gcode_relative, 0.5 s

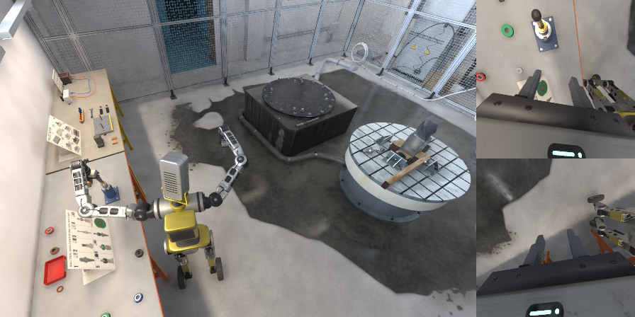R 500 -356 349, 0 1 -100, -100 6 0, 44. L 371 566 347, 18 -3 -98, -17 -98 0, 56. Base. Camera -729 -192 1570, 67 -15 -73, -20 -98 1

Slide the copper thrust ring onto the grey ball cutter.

T1 G91 G1 X1.0 Y1.5 Z0.1
T2 G91 G1 X-2.2 Y1.4 Z-0.2
M100 (base) -71.0 -5.7 8.8
